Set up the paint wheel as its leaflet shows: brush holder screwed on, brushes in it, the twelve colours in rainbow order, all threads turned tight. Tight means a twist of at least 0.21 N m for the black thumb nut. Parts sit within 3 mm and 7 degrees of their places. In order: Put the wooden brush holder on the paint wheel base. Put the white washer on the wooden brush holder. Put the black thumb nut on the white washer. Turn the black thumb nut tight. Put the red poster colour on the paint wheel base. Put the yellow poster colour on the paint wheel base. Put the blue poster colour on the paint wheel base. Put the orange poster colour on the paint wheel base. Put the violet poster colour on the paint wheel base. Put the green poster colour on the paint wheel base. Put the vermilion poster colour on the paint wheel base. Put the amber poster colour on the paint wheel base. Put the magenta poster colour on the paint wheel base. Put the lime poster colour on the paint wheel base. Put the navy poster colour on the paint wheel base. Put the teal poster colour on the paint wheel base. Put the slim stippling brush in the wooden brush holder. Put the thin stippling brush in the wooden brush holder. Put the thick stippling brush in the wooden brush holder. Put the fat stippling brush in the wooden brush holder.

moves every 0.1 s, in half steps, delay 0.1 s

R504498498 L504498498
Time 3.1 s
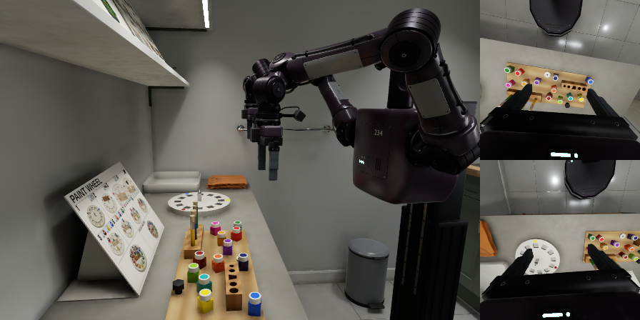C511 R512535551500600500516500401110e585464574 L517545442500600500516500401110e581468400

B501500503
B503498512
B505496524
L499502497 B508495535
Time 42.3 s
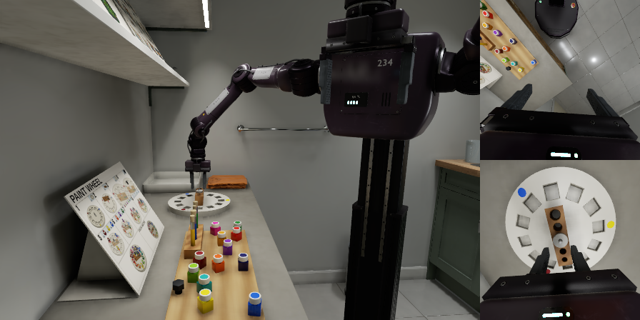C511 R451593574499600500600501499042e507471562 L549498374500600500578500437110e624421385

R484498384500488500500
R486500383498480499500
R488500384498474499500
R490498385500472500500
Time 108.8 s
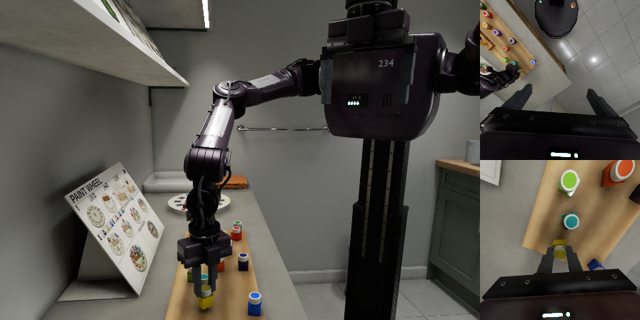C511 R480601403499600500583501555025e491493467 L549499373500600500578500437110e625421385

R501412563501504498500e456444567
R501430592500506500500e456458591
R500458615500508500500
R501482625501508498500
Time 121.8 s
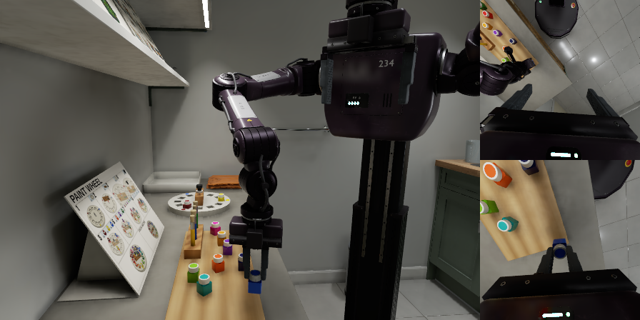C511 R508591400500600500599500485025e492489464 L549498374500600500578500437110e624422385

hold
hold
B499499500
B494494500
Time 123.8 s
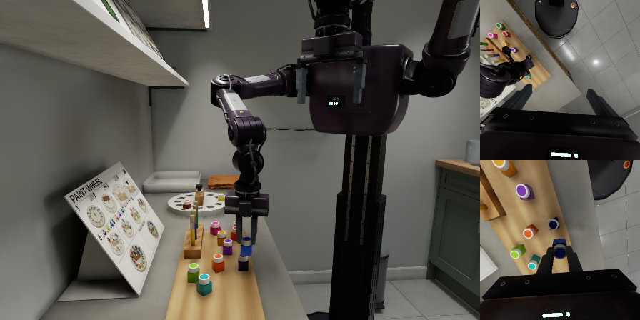C511 R504590433500600500599500485025e488488498 L544498407500600500578500437110e620422418

hold
R498496528
R492496562
R484496590
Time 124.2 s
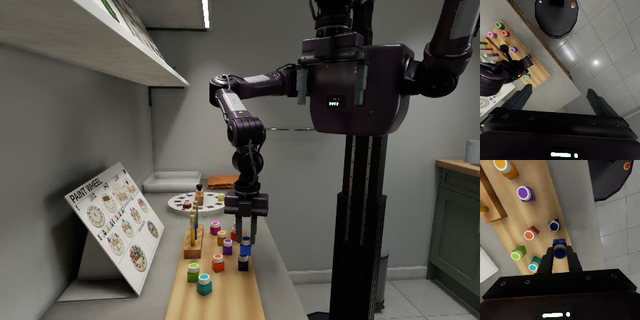C511 R503590438500600500599500485025e485488503 L545499406500600500578500437110e620422418

R476496609
R470496617500494500500
R467496615501486498500e474484605
R464496613501484498500e483476602
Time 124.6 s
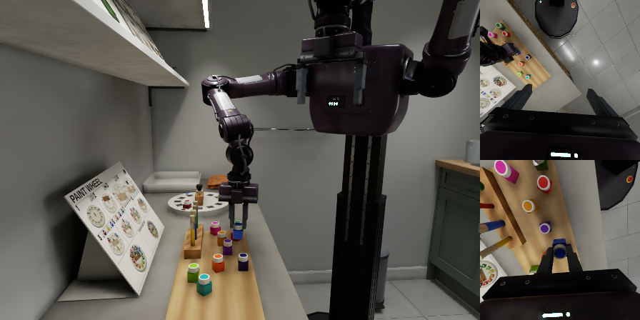C511 R496589463500600500600500490025e477485526 L544498407500600500578500437110e620422418

R460496610500484500500
R456496610500484500500
R451498609502484501500
R446498606502484501500
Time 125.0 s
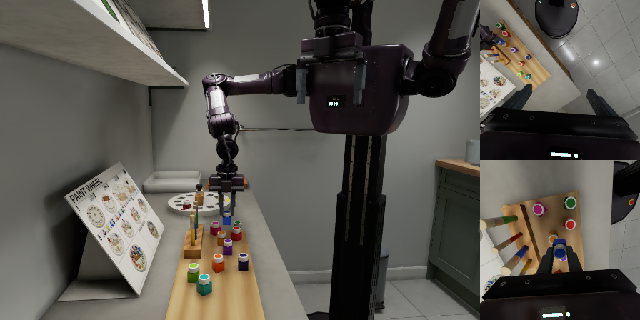C511 R486588488500600500600500503025e477482552 L544498407500600500578500437110e620422418

R445496605500484500500
R441496603500484500500
R440498602502484501500
R438498598502484501500
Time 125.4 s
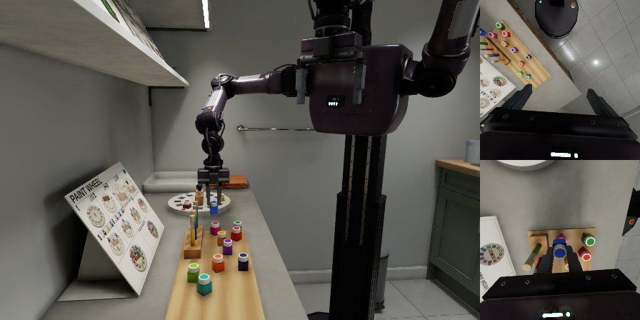C511 R473588511500600500599500515025e485480573 L544498407500600500578500437110e620422418

R435498598500484500500
R433498597500484500500
R433496597501484503500
R435498598501484503500
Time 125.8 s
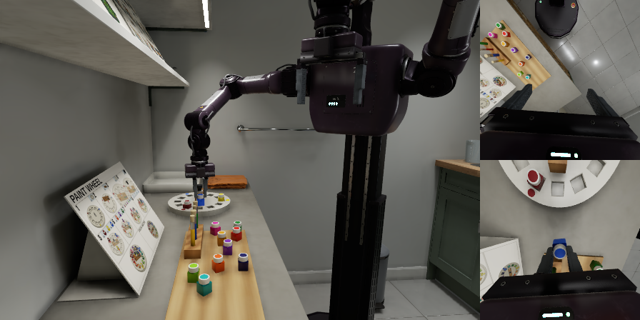C511 R457588533500600500596500527025e493479585 L544498407500600500578500437110e620422418

R436498599500484500500
R438498601500484500500e513504513 Le493502500
R441500603501484503500
R448500604501482503500
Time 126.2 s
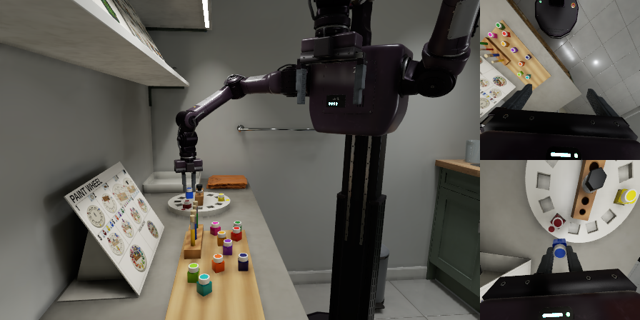C511 R443588555500600499592500539025e497479589 L544499407500600500578500437110e620422418

R454502609502482501500
R463504610502484501500
R475506613502484501500
R495510616499484502500
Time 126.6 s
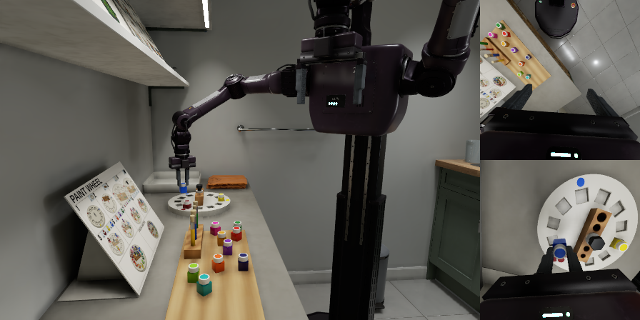C511 R434590580500600500586500550025e497478589 L544499407500600500578500437110e620422418

R511516613499486502500
R519522599502490501500
R517530579502492501500
R511536545
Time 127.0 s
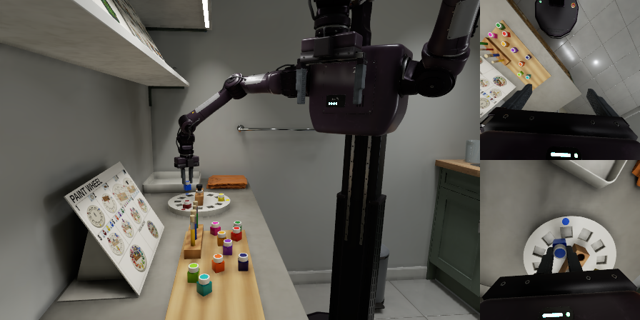C511 R437596602500600500582500558025e496479589 L545498407500600500578500437110e620422418

R506536516
R504520501
hold
hold
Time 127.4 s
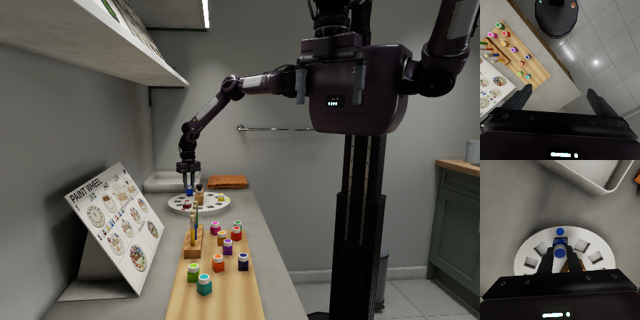C511 R437601604500600500581500558025e494480586 L544499407500600500578500437110e620422418

R504496501
hold
hold
R504498501
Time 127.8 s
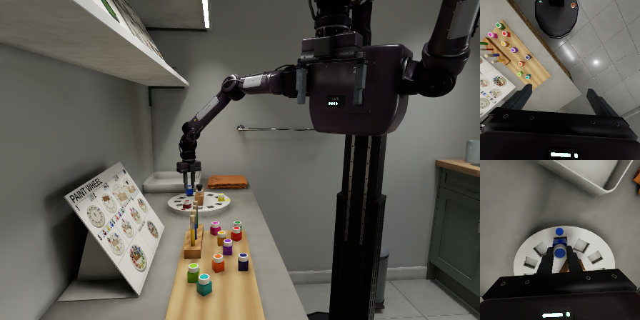C511 R437601604500600500581500558025e494480586 L544498407500600500578500437110e620422418

R506498502
R506500502
R504504501
R504508501
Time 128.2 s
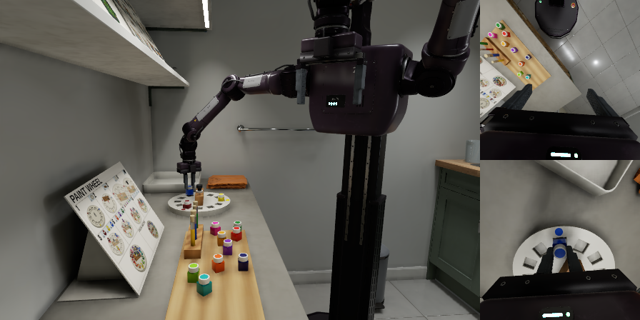C511 R438602604500600500581500558025e494480585 L544499407500600500578500437110e620422418

R504508501
R503508499500500500500
R503508499
R503508499
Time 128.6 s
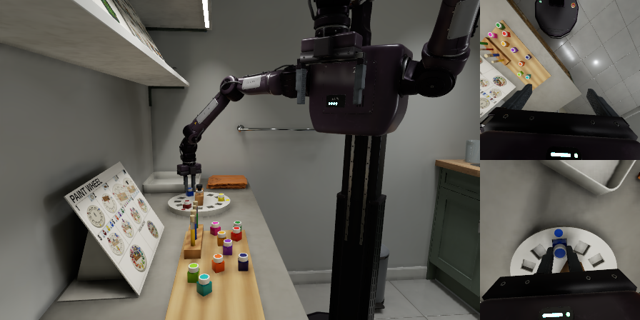C511 R438605604500600500581500558025e492481583 L544499407500600500578500437110e620422418

R503506499
R504504501
hold
hold
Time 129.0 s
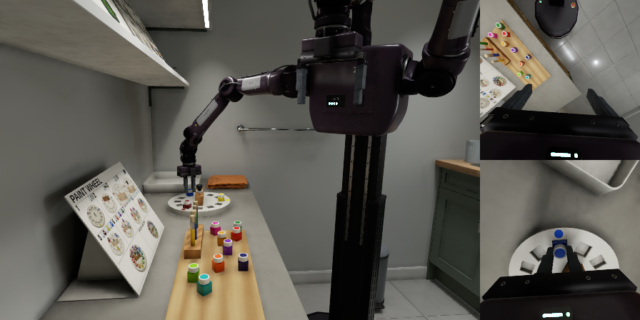C511 R438606604500600500581500558025e491482582 L545499407500600500578500437110e620422418

hold
R502498501
hold
hold
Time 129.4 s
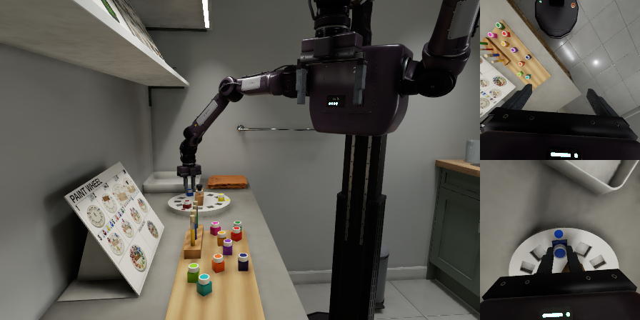C511 R437606604500600500581500558025e491482582 L544499407500600500578500437110e620422418

hold
R503496499
hold
hold
hold
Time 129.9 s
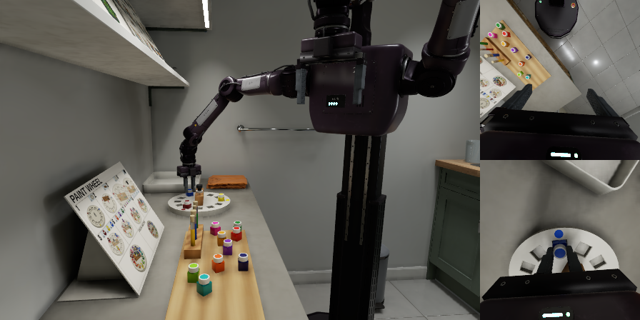C511 R437606604500600500581500558025e491482582 L544498407500600500578500437110e620422418

R503498499500500500515
hold
hold
hold
hold
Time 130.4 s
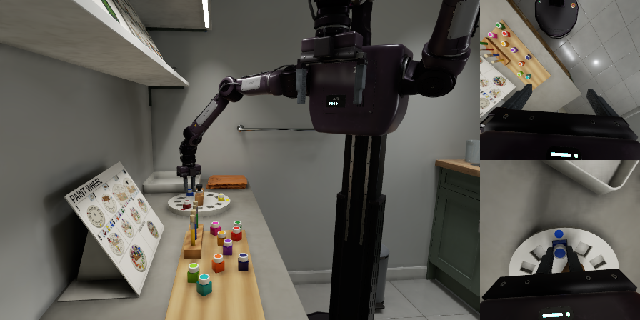C511 R437606604500600500581500558039e491482582 L544499407500600500578500437110e620422418

R504496501
hold
R504478498
R506452494
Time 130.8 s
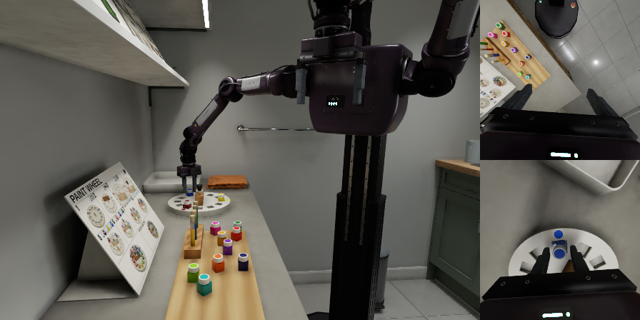C511 R438605605501600500581500558040e492481583 L544499407500600500578500437110e620422418

R519428479500502500500e543466550
R533412454e554456555
R544418431
R552440407
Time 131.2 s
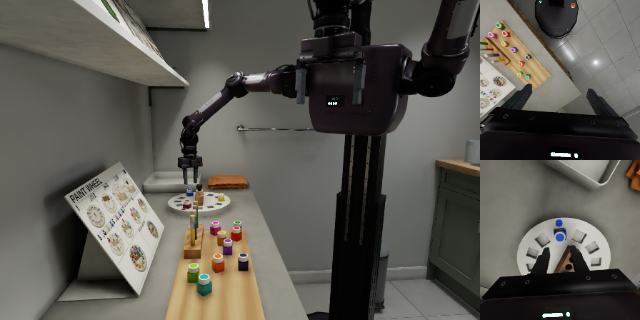C511 R442589597500600500582500557040e504473596 L544498407500600500578500437110e620422418

R555464395
R554480389
R551488387
R549492386
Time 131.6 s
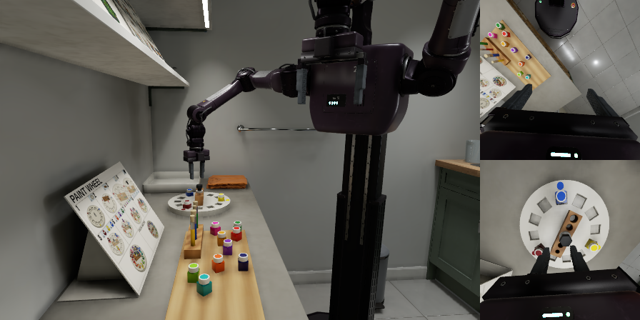C511 R453582574500600500582500558040e509470599 L544499407500600500578500437110e620422418

R550496385500502500500e480516487
R550498385
R546498384500502500500
R543500385498504499500
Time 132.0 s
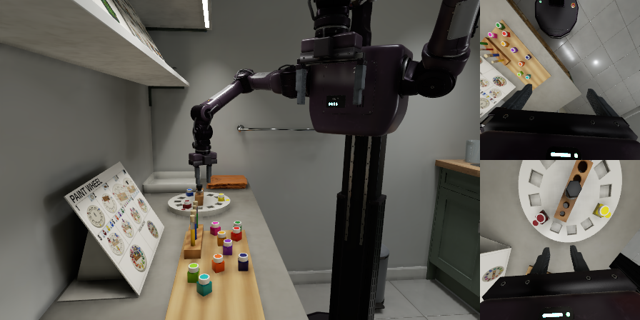C511 R463582549500600500582500557040e503473595 L544498407500600500578500437110e620422418

R543504385
R543504385500502500500
R543504385500502500500
R541504383500502500500
